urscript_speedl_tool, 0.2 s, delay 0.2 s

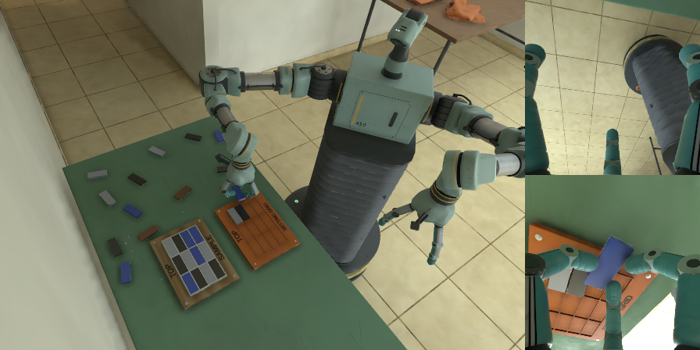R 0 985 753, 0 100 1, 89 -1 46, 30, tips 0 -25 133, 18 12 132, -19 12 132. L 448 752 480, 0 100 0, -96 0 29, 142, tips 0 82 147, 71 -41 147, -71 -41 147. Base. Camera 1830, 6 76 65, 100 -8 0

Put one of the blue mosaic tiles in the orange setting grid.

speedl(in_tool([-0.069, 0.012, 0.027, 0.01, 0.02, -0.13]), a=5) # right
rq_move(227) # right
set_thumb([0.000, 0.000, 0.000]) # right
set_index([0.000, 0.000, 0.000]) # right
set_middle([0.000, 0.000, 0.000]) # right
speedl(in_tool([0.000, 0.000, 0.000, 0.00, 0.00, 0.00]), a=5) # left
rq_move(0) # left
set_thumb([0.000, 0.000, 0.000]) # left
set_index([0.000, 0.000, 0.000]) # left
set_middle([0.000, 0.000, 0.000]) # left
set_base([0.000, 0.000, 0.00])
